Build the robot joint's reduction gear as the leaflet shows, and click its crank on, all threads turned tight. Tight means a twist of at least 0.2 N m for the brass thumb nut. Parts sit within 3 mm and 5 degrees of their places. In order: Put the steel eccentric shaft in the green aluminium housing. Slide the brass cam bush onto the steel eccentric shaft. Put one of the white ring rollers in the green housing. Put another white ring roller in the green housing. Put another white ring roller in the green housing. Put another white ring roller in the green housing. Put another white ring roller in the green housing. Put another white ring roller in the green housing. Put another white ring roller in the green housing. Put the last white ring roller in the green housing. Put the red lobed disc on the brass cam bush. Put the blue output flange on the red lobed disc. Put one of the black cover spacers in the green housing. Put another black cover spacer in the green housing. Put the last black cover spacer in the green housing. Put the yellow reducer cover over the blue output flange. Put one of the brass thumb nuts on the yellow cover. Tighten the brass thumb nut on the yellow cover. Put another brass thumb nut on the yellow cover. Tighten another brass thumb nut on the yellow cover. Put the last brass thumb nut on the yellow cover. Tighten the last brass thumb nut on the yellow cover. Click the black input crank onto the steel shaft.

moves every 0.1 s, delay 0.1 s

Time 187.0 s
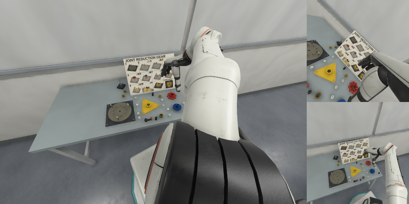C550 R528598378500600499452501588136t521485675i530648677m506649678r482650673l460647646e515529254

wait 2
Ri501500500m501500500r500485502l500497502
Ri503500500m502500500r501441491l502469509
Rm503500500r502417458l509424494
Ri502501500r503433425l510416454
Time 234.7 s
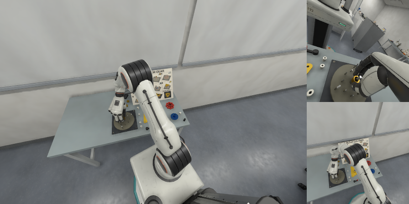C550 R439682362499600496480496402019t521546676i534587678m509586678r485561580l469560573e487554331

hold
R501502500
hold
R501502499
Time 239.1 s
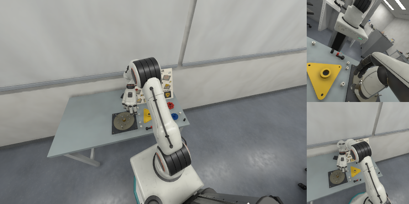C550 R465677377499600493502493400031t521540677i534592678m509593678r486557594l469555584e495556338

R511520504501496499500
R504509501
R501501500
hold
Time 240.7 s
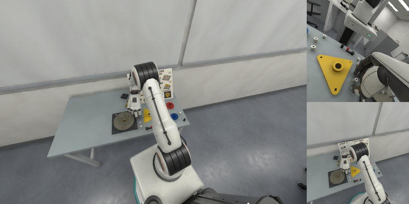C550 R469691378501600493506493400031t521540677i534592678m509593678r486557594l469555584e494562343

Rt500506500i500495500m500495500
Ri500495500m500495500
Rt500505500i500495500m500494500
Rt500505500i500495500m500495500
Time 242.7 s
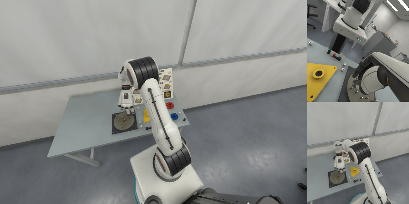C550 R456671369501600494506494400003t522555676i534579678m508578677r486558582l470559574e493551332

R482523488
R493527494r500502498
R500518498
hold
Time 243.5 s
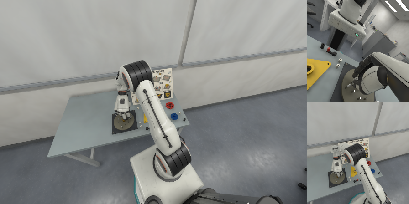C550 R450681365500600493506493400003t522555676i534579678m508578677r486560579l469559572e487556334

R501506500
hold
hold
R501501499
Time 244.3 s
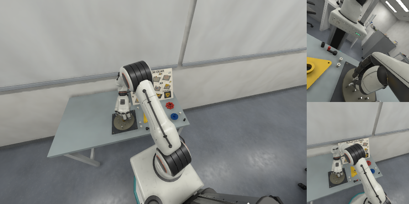C550 R450682365500600492506492400003t522555676i534579678m508578677r486560579l469559572e487557334

R500494499
hold
R501499500
hold
hold
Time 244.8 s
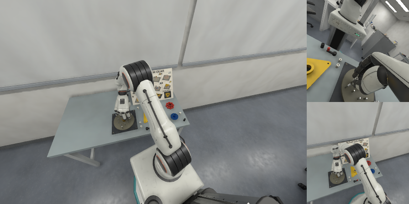C550 R450681365500600493506493400003t522555676i534579678m508578677r486560579l469559572e487556333

R501500500
R501502500
R501505500
R501506500
hold
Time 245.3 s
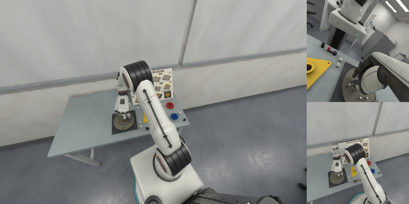C550 R450683365500600492506492400003t522555676i534579678m508578677r486560579l469559572e487557334

hold
hold
R500506499
R500513499
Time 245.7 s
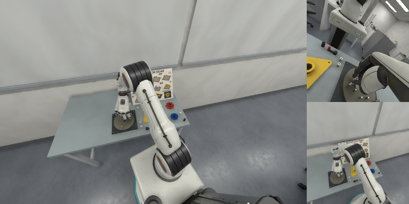C550 R450683365500600492506492400003t522555676i534579678m508578677r486560579l469559572e487557334

R501510499
hold
R501499499
hold
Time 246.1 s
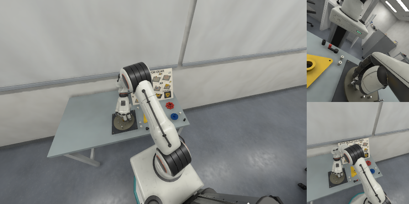C550 R450687365500600492506492400003t522554676i534579678m508577677r486560579l469559572e486559336

Rr499501500
Rt500505498i499498499m500499499r500499502l501499502
Rt500499500i499502500m500504500r500498509l501497508
Rt499495501i500505501m501507501r500498508l500498508
Rt499494501i500505501m501507501l501498509
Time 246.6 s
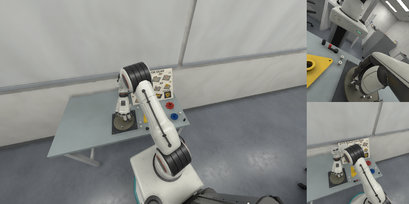C550 R450687365500600493506493400005t522554676i534580678m508579677r486559583l470558575e486559335

Rr500500503
Rt500498500i500501500m500501500r500500503
Rr500500503l500500501
R501498500r500500503
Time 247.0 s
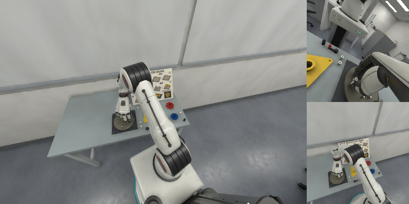C550 R450687365500600492506492400016t521548677i534585678m509585678r486558590l470556584e486559336

R501488500500501499500
R501475499r500499502
R503462499500503500500
R508457501500506500500
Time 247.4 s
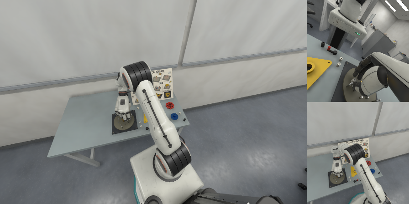C550 R450679365501600493505493400015t521548677i534585678m509585678r486557593l470556584e489554332

R525471505500508500500
R541491509500510500500
R550508511499509500500
R550514511499507500500
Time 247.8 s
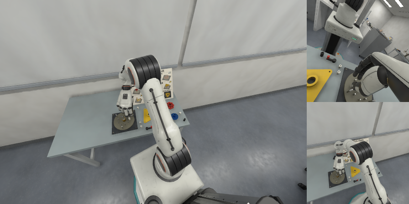C550 R459670368500600494494494400015t521548677i534585678m509585678r486557594l470556584e496548330

R549516510500505500500
R549515510501505499500
R551514509500504499500
R551512509500504499500
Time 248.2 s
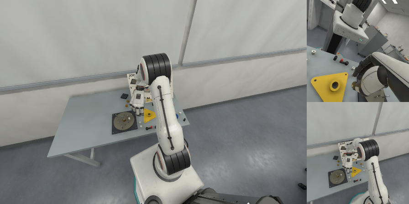C550 R480676372498600493484493402015t521548677i534585678m509585678r486557594l470556584e505549334

R551510508501504499500
R552508507501504499500
R551505505501503499500
R549502504501503499500
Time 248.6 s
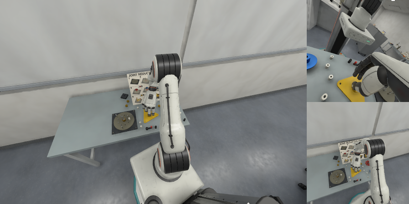C550 R505682377497600493477492403015t521548677i534585678m509585678r486557594l470556584e518551339

R540501501501504499500
R531501499501504498500
R517500499500503498500
hold
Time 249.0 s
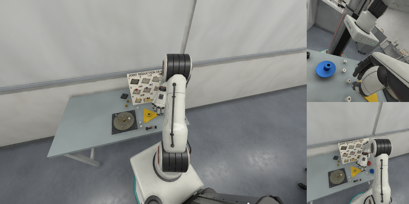C550 R520683378497600494472493404015t521548677i534585678m509585678r486557594l470556584e524551339

R500499500
hold
R500501499t500498500i500502500m500502500
R501507498t500497500i500503500m500503500
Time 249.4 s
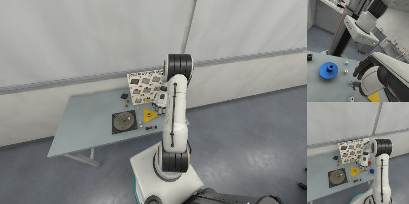C550 R521683378498600493471493405016t521548677i534585678m509585678r486557594l470556584e525551339

R502513497501500500500
R502514497
R501512497
R500510498
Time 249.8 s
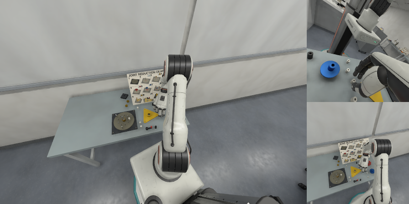C550 R522688377498600494471494405021t521545677i534587678m509588678r486557594l470556584e525553341

R500508499
R500505499
R500501499
hold
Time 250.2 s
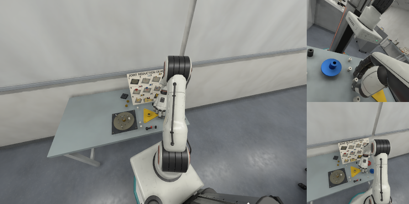C550 R522691377498600494471494404021t521545677i534588678m509588678r486557594l470556584e525554342

hold
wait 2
Rt500506500i500494500m500495500
hold
Rt500506500i500493500m500495500
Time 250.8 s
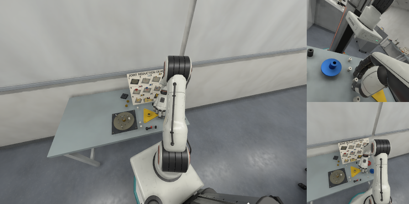C550 R522691377498600494471494404015t521548677i534584679m509585678r486557594l470556584e525554342

R500499499500499499500t500505500i500493500m500495500
Rt500505500i500493500m500495500
R500499499500500500500t500500499i499497499m500495500
Rt500503499i499497499m500499499
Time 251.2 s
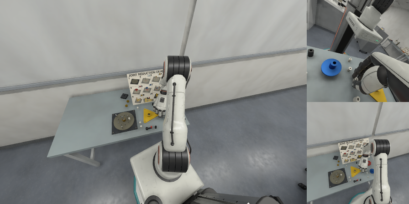C550 R522691377499600494472494404005t521553677i535578679m509580678r486557594l470556584e525554342

Rt501508497i499496498m499498498r500500498l501500499
Rt501512497i499494498m499497498r500500496l501500496
Rt502512497r500500496
R499495498m500496498r500500496l501501496
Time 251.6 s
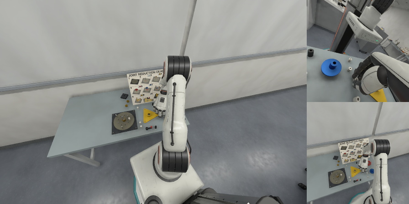C550 R522691377499600494472494404002t521554676i534576678m508579678r486557591l470556582e525554342

R496486496t501509497m500495498r500500496l501501496
R487479489r500501496
R476476481r500501496l500501497
R466476476r500501496l500501497
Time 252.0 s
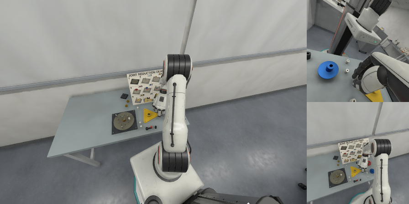C550 R519686375499600494471494404001t522555676i534576678m508580678r486557586l470557578e524550339

R460477475
R457479475r499501497l500501497
R455480477
R454482479r499502498l500501498
